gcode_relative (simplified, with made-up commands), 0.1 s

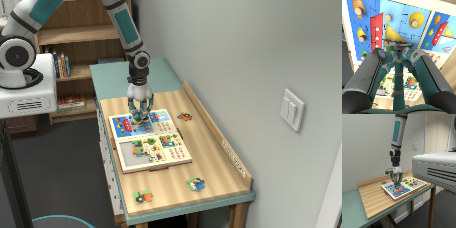R 474 91 87, 0 0 -100, 74 -67 -1, 6, tips 0 -10 146, 10 -3 146, 7 9 146, -7 9 146, -10 -3 146. Base. Camera 228 -1215 911, 24 82 -53, 96 -27 1

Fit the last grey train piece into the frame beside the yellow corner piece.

G91 G1 X-3.5 Y-22.9 Z0.1 A0.1 B-0.2 C8.1 S5.8
